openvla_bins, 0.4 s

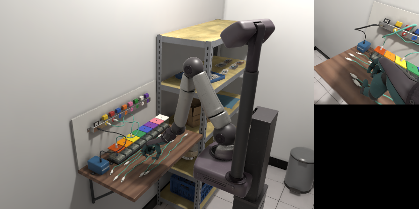R -42 299 1553, -22 97 12, -93 -24 27, 11, tips 17 28 106, 18 66 108, 6 43 74, -10 40 66, -22 39 59. Base. Camera 1854, 0 -91 -41

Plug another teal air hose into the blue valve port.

117 159 128 105 155 135 30 128 128 128 128 128 128 128 128 128 128 128 128 128 128 128 128 128 128
